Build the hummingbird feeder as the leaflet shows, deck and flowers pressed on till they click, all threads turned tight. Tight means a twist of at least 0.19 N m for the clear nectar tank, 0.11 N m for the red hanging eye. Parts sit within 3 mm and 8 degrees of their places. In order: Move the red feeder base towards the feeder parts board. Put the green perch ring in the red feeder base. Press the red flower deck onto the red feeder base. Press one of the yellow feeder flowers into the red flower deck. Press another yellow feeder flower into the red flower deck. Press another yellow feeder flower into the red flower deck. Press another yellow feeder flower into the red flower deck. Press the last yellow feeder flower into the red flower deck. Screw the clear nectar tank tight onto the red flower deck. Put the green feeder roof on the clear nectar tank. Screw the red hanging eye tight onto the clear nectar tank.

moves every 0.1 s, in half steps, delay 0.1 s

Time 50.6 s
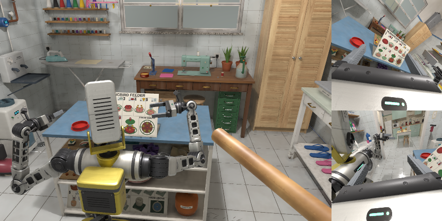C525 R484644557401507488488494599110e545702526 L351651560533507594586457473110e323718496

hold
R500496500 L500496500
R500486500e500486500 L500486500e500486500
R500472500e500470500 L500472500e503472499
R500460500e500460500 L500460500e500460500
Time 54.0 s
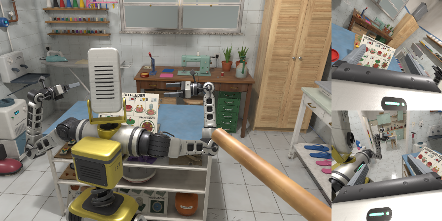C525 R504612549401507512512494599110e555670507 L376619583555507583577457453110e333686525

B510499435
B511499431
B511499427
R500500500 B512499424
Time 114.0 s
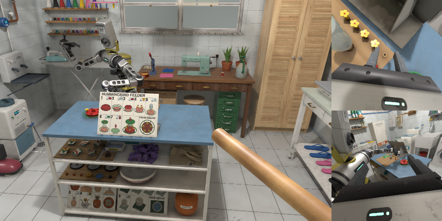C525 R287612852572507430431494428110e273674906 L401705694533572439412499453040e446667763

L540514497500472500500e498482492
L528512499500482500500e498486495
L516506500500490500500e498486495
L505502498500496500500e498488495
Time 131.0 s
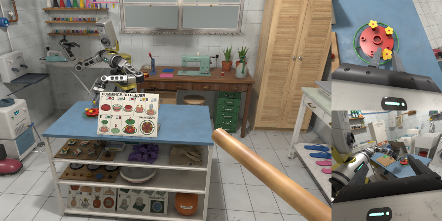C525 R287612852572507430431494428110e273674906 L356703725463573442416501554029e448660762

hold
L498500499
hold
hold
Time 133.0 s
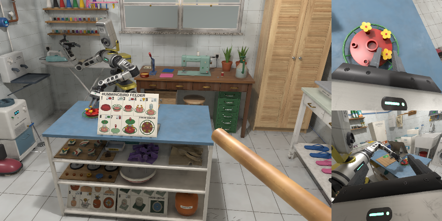C525 R287612852572507431431494428110e274674906 L350711718462571442417501556029e438644753

hold
L504516502
L503506499
L501502498
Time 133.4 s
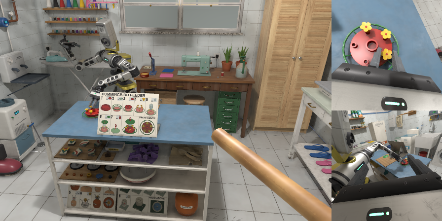C525 R287612852572507430431494428110e274674906 L350711718462572442417501556029e438645753

L501500498503500499511
L501498498
hold
hold
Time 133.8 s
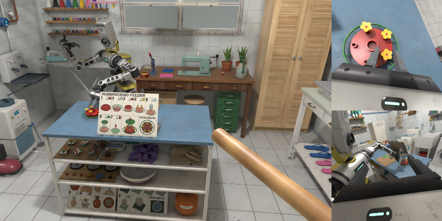C525 R287612852572507431431494428110e273674906 L350711718462573444417500556040e439646754

L500496500
L502480501498502499500
L507464499500504500500
L531458489500508500500e554576547
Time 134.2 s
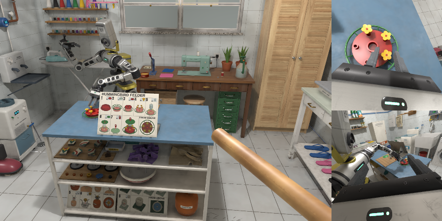C525 R287612852572507431431494428110e273673906 L351708718462573444418501557040e441649755

L559460479500512500500e564584568
L578464469500514500500e562574576
L585466464499516502500e549550569
L588470458498518499500
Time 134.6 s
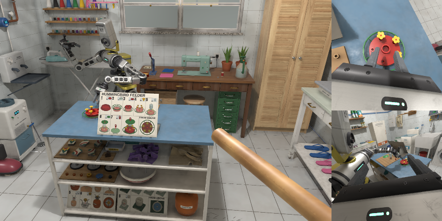C525 R287612852572507431431494428110e273673906 L364699713456573448423499564040e453665768

L587470456498518499500
L586474453498516499500e514520533
L586480453500516500500e507516522
L584482452500518500500
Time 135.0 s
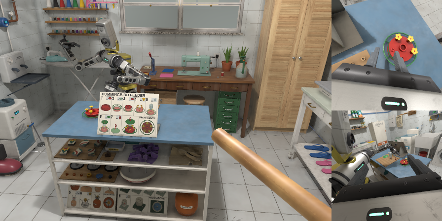C525 R287612852572507431431494428110e273673906 L384693703450573454432500574040e459671779

L585484450498518499500
L587490451498518499500
L588496454498518499500
L591504458500516500500
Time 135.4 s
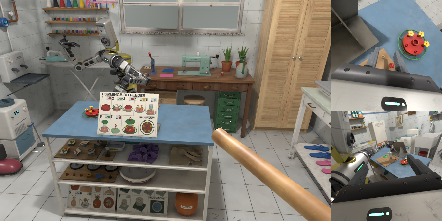C525 R287612852572507430431494428110e273674906 L403690693443573461443499582040e459672779

L591512460500516500500
L591526469498518499500
L590540480498518499500
L582554494500516500500
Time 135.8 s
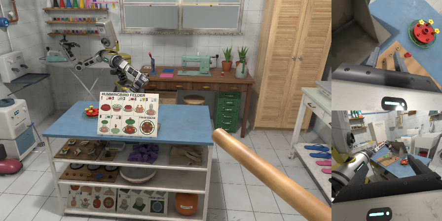C525 R287612852572507430431494428110e273674906 L423694686438572469455499589040e457669774

L572564509501516498500
L554558518499512497500
L532542517498508499500
L517526511
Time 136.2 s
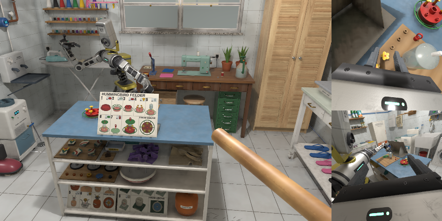C525 R287612852572507430431494428110e273673906 L437706688435572476465500594040e455668771

L509512505501502498500
L504506502
hold
hold
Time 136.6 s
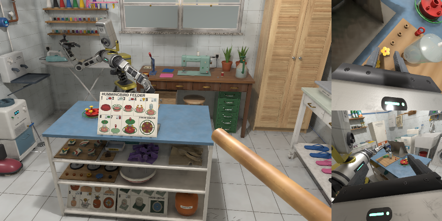C525 R287612852572507430431494428110e273673906 L439709689435572477466500594040e454668771

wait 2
L491510495
L482520491
L482526491
L488526493
